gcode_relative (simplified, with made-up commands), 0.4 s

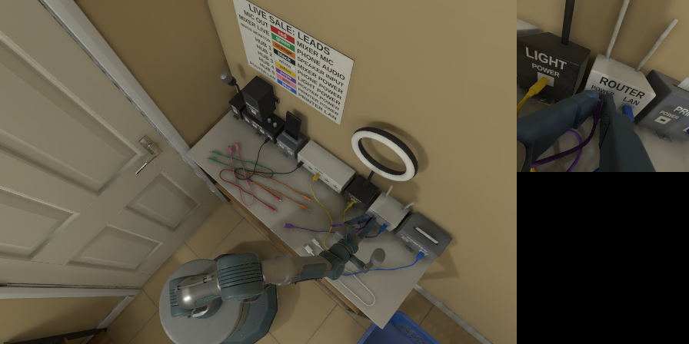R 562 -476 901, 89 -31 -32, -30 -95 10, 9. Base. Camera 227 -357 2046, 27 28 -92, 45 -88 -14

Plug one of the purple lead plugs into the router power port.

G91 G1 X6.7 Y-1.9 Z0.8 A-0.7 B-2.7 C0.5 S0.0
